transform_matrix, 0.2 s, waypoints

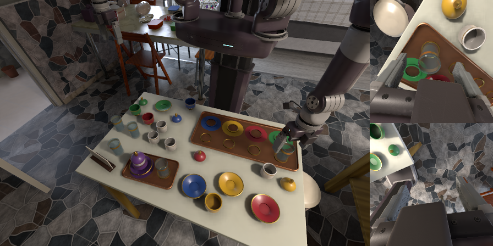R 278 -473 1099, 0 0 -100, 0 -100 0, 94. L 291 419 892, -1 -1 -100, 66 -75 0, 94. Base. Camera 794 314 1433, -54 -40 -74, -56 83 -4
right matrix: 1.000 0.000 -0.002 0.278 0.000 -1.000 0.000 -0.473 -0.002 0.000 -1.000 1.099; gripper: 0.094
left matrix: 0.754 0.657 -0.009 0.291 0.657 -0.754 -0.006 0.419 -0.010 -0.002 -1.000 0.892; gripper: 0.094
base: 0.000 0.000 0.000

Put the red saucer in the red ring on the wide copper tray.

right matrix: 1.000 0.000 -0.001 0.278 0.000 -1.000 0.001 -0.473 -0.001 -0.001 -1.000 1.099
left matrix: 0.834 0.551 -0.007 0.380 0.551 -0.834 -0.003 0.420 -0.008 -0.001 -1.000 0.908
base: 0.001 0.000 0.000
